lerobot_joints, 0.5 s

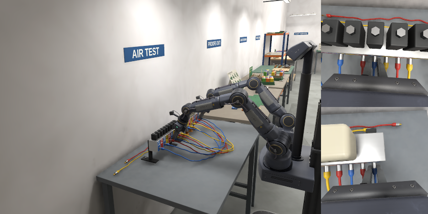R joints -22 46 -18 66 -18 51 15, 662 -151 107, 40 -6 -91, 0 -100 7, 13. L joints -8 41 -19 66 -9 48 -6, 664 297 108, 42 5 -91, -2 -100 -6, 13. Torso joints 478. Base. Camera -42 1629 746, 50 -82 -27, -86 -51 -4
{"right_j1.pos": -21.8, "right_j2.pos": 45.7, "right_j3.pos": -17.5, "right_j4.pos": 66.2, "right_j5.pos": -17.8, "right_j6.pos": 50.8, "right_j7.pos": 15.4, "right_grip.pos": 12, "left_j1.pos": -7.7, "left_j2.pos": 40.5, "left_j3.pos": -19.3, "left_j4.pos": 66.2, "left_j5.pos": -8.7, "left_j6.pos": 47.8, "left_j7.pos": -5.9, "left_grip.pos": 12, "t1.pos": 478.4, "forward.pos": 0.0, "left.pos": 0.0, "turn_left.pos": 0.0}

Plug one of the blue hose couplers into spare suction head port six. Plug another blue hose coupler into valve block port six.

{"right_j1.pos": -19.1, "right_j2.pos": 44.9, "right_j3.pos": -15.3, "right_j4.pos": 66.5, "right_j5.pos": -15.2, "right_j6.pos": 47.9, "right_j7.pos": 13.8, "right_grip.pos": 0, "left_j1.pos": -4.6, "left_j2.pos": 40.5, "left_j3.pos": -16.5, "left_j4.pos": 65.1, "left_j5.pos": -5.5, "left_j6.pos": 46.8, "left_j7.pos": -8.0, "left_grip.pos": 0, "t1.pos": 478.2, "forward.pos": -0.1, "left.pos": 0.0, "turn_left.pos": 0.0}
